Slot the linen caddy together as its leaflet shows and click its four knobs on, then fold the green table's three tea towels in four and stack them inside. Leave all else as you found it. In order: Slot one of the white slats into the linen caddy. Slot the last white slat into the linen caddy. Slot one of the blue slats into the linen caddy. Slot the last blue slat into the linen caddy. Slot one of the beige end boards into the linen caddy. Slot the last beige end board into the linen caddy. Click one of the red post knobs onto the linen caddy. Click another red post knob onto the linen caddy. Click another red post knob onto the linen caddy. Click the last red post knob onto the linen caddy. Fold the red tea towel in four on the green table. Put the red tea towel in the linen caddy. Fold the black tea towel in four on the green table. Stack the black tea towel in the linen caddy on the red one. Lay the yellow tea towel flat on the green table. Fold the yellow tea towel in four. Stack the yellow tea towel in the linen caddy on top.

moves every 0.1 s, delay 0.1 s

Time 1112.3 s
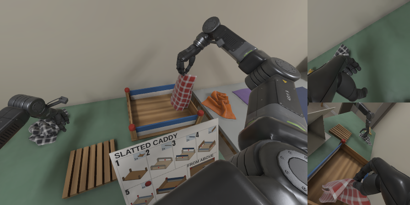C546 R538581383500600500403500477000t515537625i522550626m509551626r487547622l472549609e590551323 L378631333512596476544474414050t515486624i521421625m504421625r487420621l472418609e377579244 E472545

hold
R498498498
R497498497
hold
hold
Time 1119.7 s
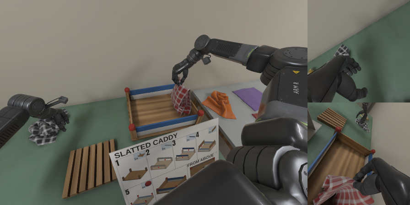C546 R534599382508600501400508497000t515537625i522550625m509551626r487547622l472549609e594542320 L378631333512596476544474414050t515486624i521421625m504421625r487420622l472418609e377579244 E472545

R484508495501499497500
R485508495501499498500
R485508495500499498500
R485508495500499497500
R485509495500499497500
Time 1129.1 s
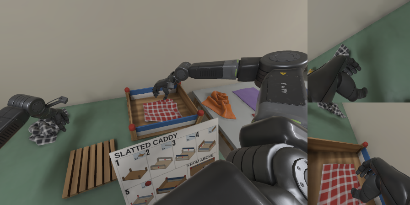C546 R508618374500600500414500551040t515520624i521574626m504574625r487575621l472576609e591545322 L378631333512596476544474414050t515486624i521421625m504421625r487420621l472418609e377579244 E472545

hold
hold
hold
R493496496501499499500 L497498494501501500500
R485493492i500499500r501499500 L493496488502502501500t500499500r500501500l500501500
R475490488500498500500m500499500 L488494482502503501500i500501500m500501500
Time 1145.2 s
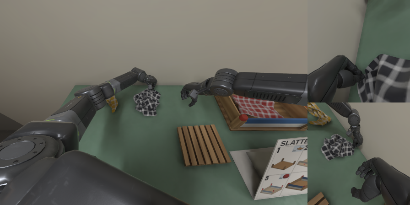C551 R540610340500600500458500591036t515521624i521572626m504572625r488573621l472575609e605534268 L493651408491598517419503441000t515451624i523450626m506452626r488453622l472451609e433588325 E522550

L499484494t503477489i497516493m499508496
L500479494t502483493i497513495m499507497
L500478494499500500500t504480491i498515494m500508496
L500477494499500499500t505475488i499519492m500509495
L500477493499500499500t505472486i496518492m501509495
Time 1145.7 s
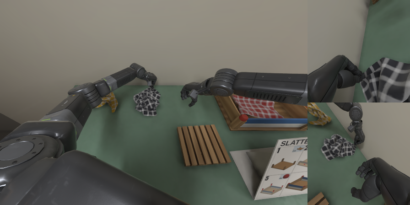C551 R540610340500600500458500591036t515521624i521572626m504572625r488573621l472575609e605534268 L493643406491598516420502441000t515451624i525451625m504453626r488453622l472451609e428586326 E522550

L499478492499499498500t500506501i496498501m500497500r500496500l500496500
L499478492
L498478492499500498500i499499500
L498477492499500498500t501505501m499498500
L498478491500499498500t501502500m500499500
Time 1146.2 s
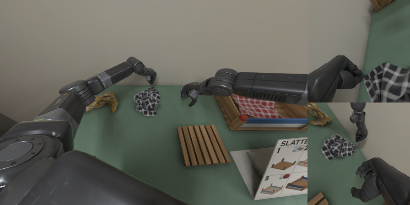C551 R540610340500600500458500591036t515521624i521572626m504572625r488573621l472575609e605534268 L492633402494599514420504440000t513452623i522449626m504451626r488449622l472447609e422582325 E522550

L499478490500499498500t501503500i500501500m500499500
L498479490499499498500t500505500m500498501
L498478490499500498500i501500500m499498501
L498481491500500498500t500504500
L499483491500500498500e491492499
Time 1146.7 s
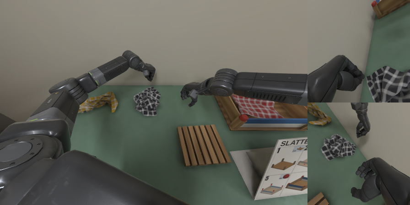C551 R540610340500600500458500591036t515521624i521572626m504572625r488573621l472575609e605534268 L491621398498599513421506439000t513453622i523450626m503451625r488449622l472447609e416579324 E522550

L499487493t500503500
L499489494499499499500t500502500
Li501497501
L500497498t500501500
Lt500501500
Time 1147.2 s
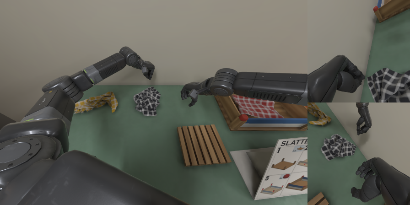C551 R540610340500600500458500591036t515521624i521572626m504572625r488573621l472575609e605534268 L490616395500599513422508438000t512455621i523451625m502449626r488449622l472447609e413576324 E522550

hold
Li501499500m499500500
L501502500t500508502i501494502m499494501r500494501l499494501
L502506502499501500500t499520502i501482502m500483501r500486501l499486501
L503511504t500527502i502476503m500478501r499478500l501482500
L503514506498501500500t500522500i500478500m500484500l501485499
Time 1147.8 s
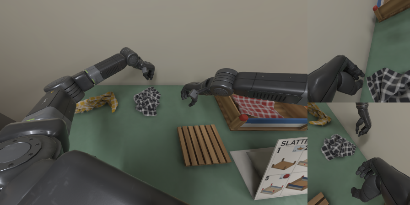C551 R540610340500600500458500591036t515521624i521572626m504572625r488573621l472575609e606534268 L491618396500599512421507439012t512467623i524441628m502438627r487440623l471438610e414577324 E522550

L503516507498501500500t501512500i500485499m501489499r500489499
L503518507497501500500t501504500i498494497r501495499l500492499
L503519507497501500500t502500501i498497498m502498499
L503520507497501500500
L503520506498501500500
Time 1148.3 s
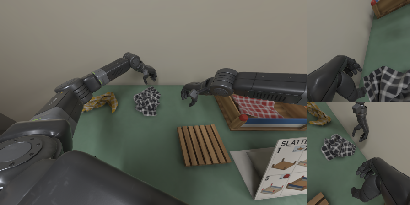C551 R540610340500600500458500591036t515521624i521572626m504572625r488573621l472575609e605534268 L492628400500600506420504440044t513483624i523424626m503424626r488425621l472422609e420580325 E522550

L503520505499501500500
L502520505499501500500i499501499
L502520505499501499500t501499500m500501499
L502520504500501499500
L502521502
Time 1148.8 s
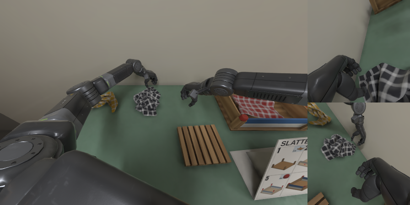C551 R540610340500600500458500591036t515521624i521572626m504572625r488573621l472575609e605534268 L493640404501600503419503442043t514482624i521425625m504425625r488424621l472422609e428584326 E522550

L501519500
L500517500500500500500
L500513499
L500509498
L500504498
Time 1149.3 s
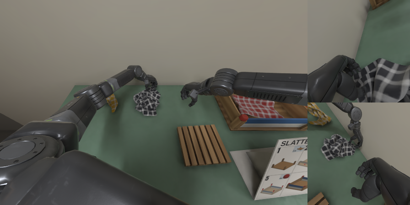C551 R540610340500600500458500591036t515521624i521572626m504572625r488573621l472575609e605534268 L493649404501600503419503442042t515482624i521425625m504425625r488424621l472422609e432588325 E522550

L501500499
hold
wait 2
L500500499
L500501499
L500502498
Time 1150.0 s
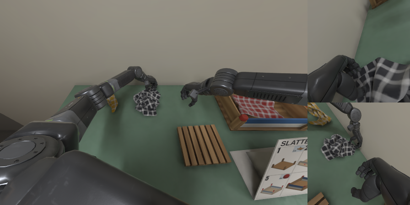C551 R540610340500600500458500591036t515521624i521572626m504572625r488573621l472575609e605534268 L493650405501600503419503442042t515482624i521425625m504425625r488424621l472422609e433589325 E522550

L501502498
L501502498
L501501499
L500502499
hold
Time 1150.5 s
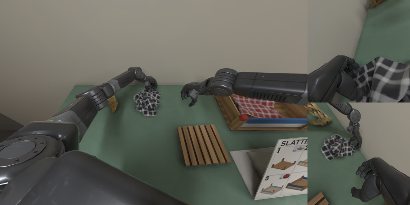C551 R540610340500600500458500591036t515521624i521572626m504572625r488573621l472575609e605534268 L494652405501600503419503442043t515482624i521425625m504425625r488424621l472422609e434589325 E522550

hold
Lt501495500i500504500m500505500r500504500l500506500
hold
Li500504500m500505500r500505500l500506500
L500503498i500504500m500505500r500504500l501506500
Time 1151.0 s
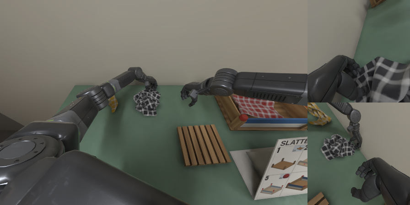C551 R540610340500600501458500591036t515521624i521572626m504572625r488573621l472575609e605534268 L494652405501600503419503442040t515482624i521427625m504427625r488426621l472425609e434589325 E522550

Lt500496500i500504500m500505500r500504500l501505500
L500502498i500504500m500505500r500504500l500505500
Lt500496500i500504500m500505500r500504500l500505500
Lt501495500i500504500m500505500r500504500l500505500
Li500504500m500505500r500504500l500505500
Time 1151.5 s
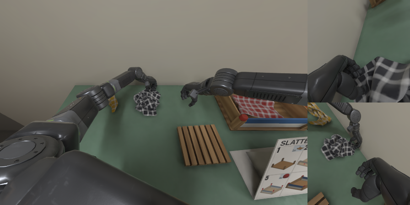C551 R540610340500600501458500591036t515521624i521572626m504572625r488573621l472575609e605534268 L494652405501600503419503442029t514479624i521433625m504436625r488433621l472434609e435589326 E522550

Lt500495500i500504500m500505500r500504500l500505500
Lt500495500i500505500m500505500r500504500l500505500
Lt500494500i500505500m500505500r500504500l500505500
Lt501494500i500505500m500505500r500504500l500505500
Lt501494500i500505500m500505500r500504500l500505500
